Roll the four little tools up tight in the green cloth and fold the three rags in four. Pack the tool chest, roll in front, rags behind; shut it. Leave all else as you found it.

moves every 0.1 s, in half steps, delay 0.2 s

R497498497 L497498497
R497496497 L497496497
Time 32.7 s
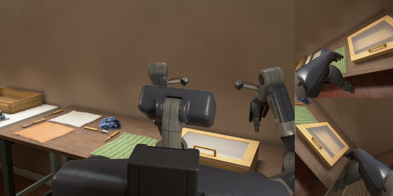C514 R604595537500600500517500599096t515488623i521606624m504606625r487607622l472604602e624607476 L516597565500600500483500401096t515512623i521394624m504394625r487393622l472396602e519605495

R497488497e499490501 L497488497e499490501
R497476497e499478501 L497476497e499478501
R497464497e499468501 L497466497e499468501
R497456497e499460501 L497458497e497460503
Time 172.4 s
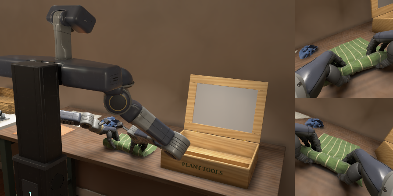C514 R481670638473592529545486588025t515521624i521558625m504564626r488568621l472557609e528619535 L457669651540591495455515412023t516480624i521443627m504440625r488439622l473440609e345619628

Rr500498500
Lt500488498i499513496m500503499
Lt500486497i499514495m500504499
Lt500485497i499515495
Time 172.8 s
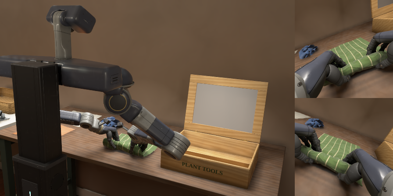C514 R481670638473592529545486588024t515522624i521558625m504564626r488567622l472556609e528619535 L457669651540591495455515412023t516479625i521442628m504440625r488439622l473440609e345619628

Lt500484497i499515495m500504499r500502499
hold
L497514494497500503500
R500500500497500503500 L497512497493500504500
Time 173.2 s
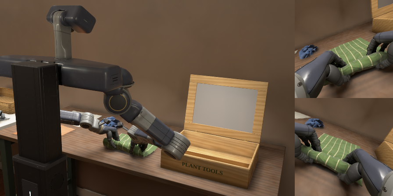C514 R481670638473592529545486588024t515522624i521558625m504564626r488567622l472556609e528619535 L457669651541591495455515412022t516479625i522443627m504441625r488440622l473440609e345619628

R500498503492500506500 L499510499489500506500r500501500
R503498506485500508500 L501510501486500509500
R503496506482500508500 L500508503481500512500
R503496506480500509500r500498499 L502506504478500512500
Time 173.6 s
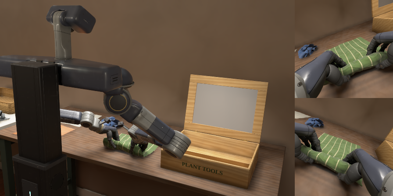C514 R481670638471592526545489589024t515522624i521558625m504564625r488567622l472556609e529617536 L457669651539592492455512411021t516478625i522443627m504441625r488440621l473440609e346617630

R503494508479500511500t500505500i500497500m500498500 L503502506478500512500t500490498i499511496r500501500
R503492508479500511500t500506499i500497499r500499500 L502500504478500512500
R503492506479500511500t500508499i500496499m500496499l500499500e514456543 L502498504478500512500e527458536
R503494506479500511500t501511498i500494498m500495499l500498500 L503496506478500512500m500501500
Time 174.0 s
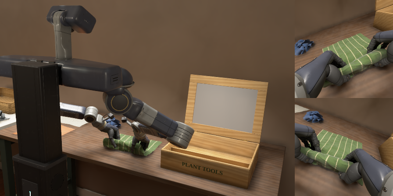C514 R482670639465593514545503589016t516527623i520556624m504560625r488565621l472556609e533610545 L457669652533592481455497411018t516477625i522445627m504443625r488440622l473440609e350610638

R504494507478500509500t501510498r500499500 L503496506476500511500
R504496507476500511500t501509498i500495499 L503496506478502509500t499488498i498512496m500502499r500501500
R502496507478500512500t500505499i500497499m501498499l500499500 L503496506479502511500t500487498
R503498506479500511500t500504500i500497500 L504496507479500511500t500486497i498513496
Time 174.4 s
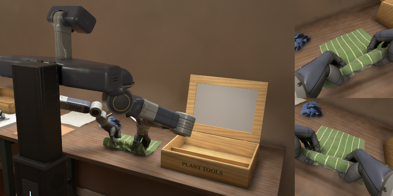C514 R483669640458591499544521587015t515527624i521555625m503559625r488565621l472554609e535601553 L458669653524591465456478413018t516477624i522445627m504443625r488440622l473440609e356602644

R503498506479500511500 L503496506479500511500i498514495m500503499r500501499e530484515
R502498507479500511500 L503498506476500511500t500485497
R502498507479500511500t501507499i500495499m500497500l501499500 L503498506476500511500t500486497
R503498506479500511500t501508499 L503498506479500511500t500488498i499513496
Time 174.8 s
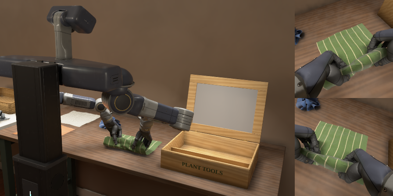C514 R483668642449584482541542581017t515526624i521556626m504558625r488564621l472553609e534599559 L458668654516585449459459419018t516476624i521444627m504443625r488441621l473440609e362599647

R503498506479500511500t501510498i499494498l500499500 L503498506479502511500t500489498m500502499r500499501
R502500504480500509500t500509498i499494498m500497499l500499500e483494533 L502498504480502509500t500490498i500512496
R502500504483500506500l500499500 L503498503482500508500t500488498i499513496
R500498503487500505500i500494499m500497499 L501498501486500506500t500487497r500501500
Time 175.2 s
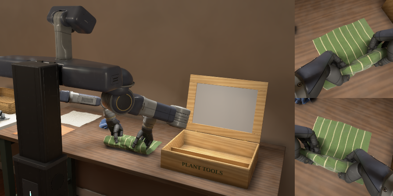C514 R484668643442576469537558573017t515525625i521556626m504557626r488564621l473552609e531598566 L459667656509576436463443427018t515477624i521444627m504443625r488442621l473440609e369598649

R500498500493500504500t501508499i500495499 L501498499492500503500t500486497i498514495
R499498499497500503500t501509498i500494498 Lt501485497
Rt501511498i500492497 Lr500501500
Rt501513498m500497499l500499500 Lt501485497
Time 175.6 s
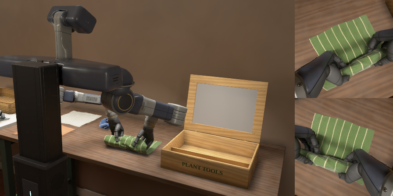C514 R484667644439570462534566567016t514525624i521556626m504556626r488564621l473551609e529598570 L459667656506570428466434433018t515477624i521445627m503443625r488441622l473440609e374598649

Rt501514498i499493498
Rt501515497i499493498r500499500 Lr500501499
Ri499492497m500496498 Lt501487497i500512496m501501499r500499500l500499500
Rt502515496 L500494497504500498500t500498500i501496500m500491501r499489502l499489502
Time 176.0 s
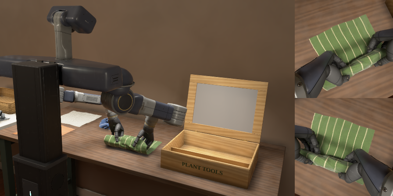C514 R484667643438569462533567566015t514526625i521555626m504556626r488564621l473551609e529598570 L459667656506569428466434433018t515477624i521445627m503443625r488442622l473440609e374598649

Rr500499500 L500492500510500495500t500514501i501474501m500478502r500479502l499479502
L500490500517502491500t500521500i499465498m500468500r500474501l500471498
Rt501507499i500495499m500499500 L499490499521502489500t500521499i499471497r500476498l501481498e475490501
L497490500522500491500t500511499i499485497r500485498l501490498
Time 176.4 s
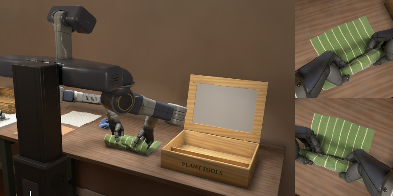C514 R484667644438569462533567566011t514528624i521553625m504554625r488563621l473550609e529598570 L460667656507571430465436432023t515477624i522440628m504438626r487436623l472434611e372598649

L497492500524498489500i500496499l501496499
Rt501507498i499493498m500498499l500499500 L497492497525500488500m500498500l500497499
Rt501504499i499495499m500499500 L498492496524500489500m500499500
Rt501505499m500499500 L498494496522500488500
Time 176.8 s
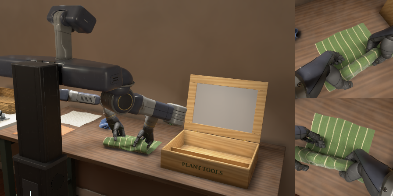C514 R484667644438569462533567567007t515531624i521553626m504554625r488562621l473550609e528598570 L460665657512580441461450423075t515498624i521408625m504409625r487409622l473409609e366596649

Rt501506499i500494498m500499500l500499500 L498496496524500487500
Rt501505499 L498496496525500488500e479504494
L497496494524500489500
L497496494524500489500
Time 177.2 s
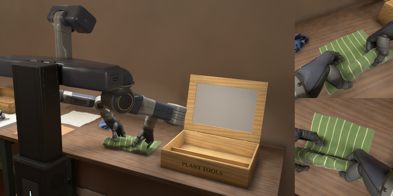C514 R484667643439569462533567567008t514531624i521553626m504553625r488562621l473549609e528598570 L460664657521588459456471415075t515499624i521408625m504408625r488408621l473407608e359597647

L497498494522500488500
L497498494524500487500
L497498494525500488500
L497498494524500489500
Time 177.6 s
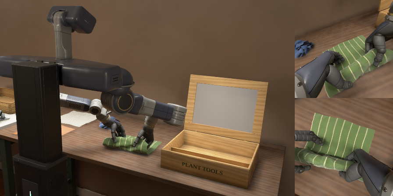C514 R484667643439569462534567567007t515531624i521553626m504552625r488562621l472549609e528598570 L460664657529592475455490411075t515499624i521408625m504408625r488408621l473407608e354601644

L497500494524500489500e483538468
L497500494525500488500
L498500496525500488500
L497500494525500488500
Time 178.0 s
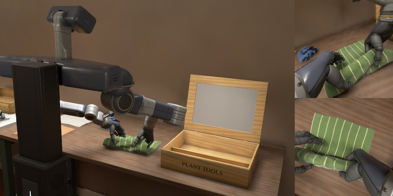C514 R484667644439569462534567567007t515531624i521553626m504552625r488562621l472549609e528598570 L460663657538592491455510411075t515499624i521408625m504408625r488408621l473407608e349610637

Rt501506499 L497500494525500488500
Rt501507498i499494498m501498499 L497500494524500489500t500499500e488544448
Rt501509498i499493498 L498500496524500489500t499499500
L497500497521500489500
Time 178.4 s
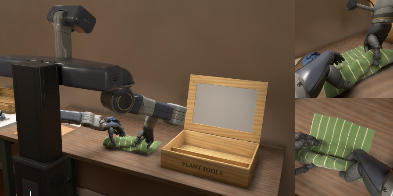C514 R484667643439569462534567567007t515531624i521553626m504553625r488562621l472549609e528598571 L460663657547588508457530415076t516499624i521408625m504408625r488408621l473407608e345621626

L497502497517500491500
Rt500504499i500495498 L499500499514500494500
Rt500506499i500494498 L500500497510500495500
Rt501507499i499494498
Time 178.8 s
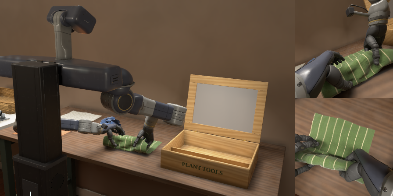C514 R484667643439569462534567567005t515532624i521553626m505552624r488562621l472549609e528598571 L460663657553582521460546421075t515499624i521408625m504408625r488408621l473407608e343629614

Ri499494498
Rt501508498i499493498m500498500
Rt500506499m500499500
Rt500505499i500494498
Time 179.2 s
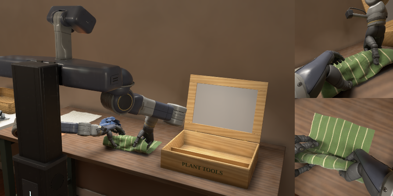C514 R484667643439569462534567567005t515533624i521552626m505552624r488562621l472549609e528598571 L460663657555580524461550423075t515499624i521408625m504408625r488408621l473407608e344631610

Rm500499500
Rm500498500
hold
Rt501507498i499495498
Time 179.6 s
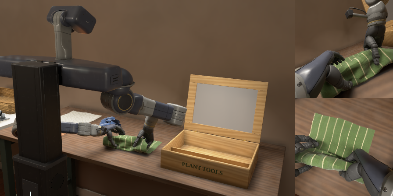C514 R484667643439569462534567567004t515532624i521551626m504551625r488562621l472549609e528598571 L460663657555580524461550423075t515498624i521408625m504408625r488408621l473407608e344631610

hold
hold
hold
Rt501509499i500496499
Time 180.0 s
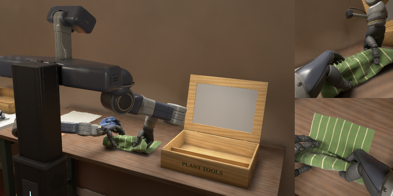C514 R484667643439569462534567567004t515531624i521549625m504550625r488562621l472549609e528598571 L460663657555580524461550423075t515498624i521408625m504408625r488408621l473407608e344631610

Rt501508499
hold
hold
hold
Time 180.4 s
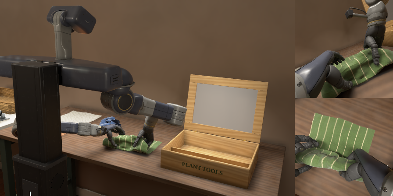C514 R484667643439569462534567567002t515532624i521549625m504550625r488562621l472549609e528598571 L460663657555580524461550423075t515498624i521408625m504408625r488408621l473407608e344631610

L497500497503500500500t500501500i500499500m500499500r500499500l500498499
L497500494506500497500t500504500i500496500m500496500r500496500l500496498e500506486
L496502493510500495500e499512472
Rm500498499 L494502492511500494500
